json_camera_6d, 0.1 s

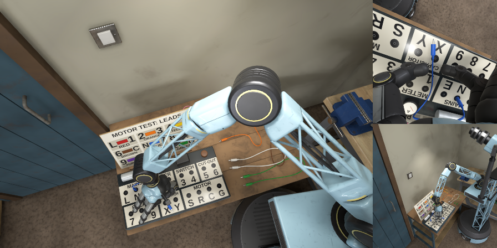R -101 333 1018, 16 64 75, -81 52 -27, 22, tips 0 -24 157, 30 124 157, 0 22 160, -30 125 157. Camera 1172, -6 -42 -91
{"arm": {"position": [-0.101, 0.333, 1.018], "rotation": [0.558, 0.570, -0.604, -0.814, 0.516, -0.266], "gripper": 0.022, "thumb": [0.000, -0.024, 0.157], "index": [0.030, 0.124, 0.157], "middle": [0.000, 0.022, 0.160], "ring": [-0.030, 0.125, 0.157]}}

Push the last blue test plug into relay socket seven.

{"arm": {"position": [-0.099, 0.344, 1.039], "rotation": [0.559, 0.569, -0.604, -0.814, 0.516, -0.266], "gripper": 0.022, "thumb": [0.000, -0.024, 0.158], "index": [0.030, 0.125, 0.157], "middle": [0.000, 0.021, 0.160], "ring": [-0.030, 0.125, 0.157]}}
